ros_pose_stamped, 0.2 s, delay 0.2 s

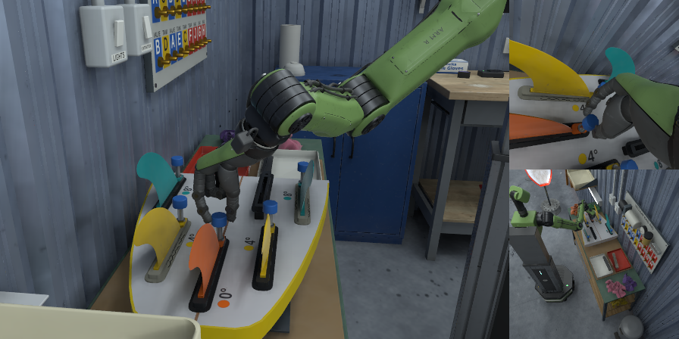R 458 -541 158, 0 0 -100, -25 -97 0, 1, tips 1 35 124, 29 58 125, 7 44 70, -10 42 62. Base. Camera 1021 -231 485, -85 -38 -36, -41 91 1
pose: {position: {x: 0.4581, y: -0.5411, z: 0.1579}, orientation: {x: 0.992, y: -0.128, z: 0.000, w: 0.002}}
gripper: {position: 0.0011}
thumb: {thumb_x: 0.0011, thumb_y: 0.0352, thumb_z: 0.1243}
index: {index_x: 0.0291, index_y: 0.0582, index_z: 0.1247}
middle: {middle_x: 0.0065, middle_y: 0.0444, middle_z: 0.0699}
ring: {ring_x: -0.0100, ring_y: 0.0415, ring_z: 0.0616}
base: {forward: 0.0000, left: 0.0000, turn_left: 0.000}

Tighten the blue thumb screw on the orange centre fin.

pose: {position: {x: 0.4582, y: -0.5412, z: 0.1580}, orientation: {x: 0.992, y: -0.129, z: 0.000, w: 0.003}}
gripper: {position: 0.0000}
thumb: {thumb_x: 0.0115, thumb_y: 0.0411, thumb_z: 0.1235}
index: {index_x: 0.0219, index_y: 0.0518, index_z: 0.1221}
middle: {middle_x: 0.0065, middle_y: 0.0444, middle_z: 0.0691}
ring: {ring_x: -0.0100, ring_y: 0.0415, ring_z: 0.0617}
